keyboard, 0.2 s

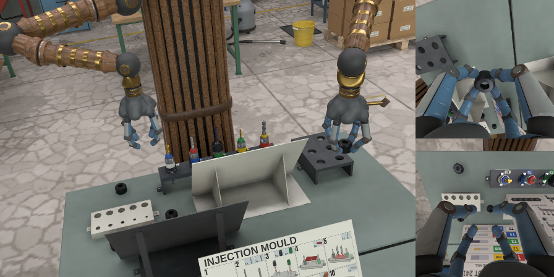R -303 760 1252, 1 100 1, 85 0 -52, 58, tips 0 -39 179, 39 0 179, 0 39 179, -39 0 179. L 366 760 1113, 0 100 0, 68 0 -73, 41, tips 0 31 178, 31 0 178, -1 -30 178, -30 0 177. Base. Camera 1884, -5 53 85, 100 10 0

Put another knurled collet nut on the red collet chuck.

R> a2 r3 w6 x1 L> a2 r4 w6 x15 B -32 -1 -0.2
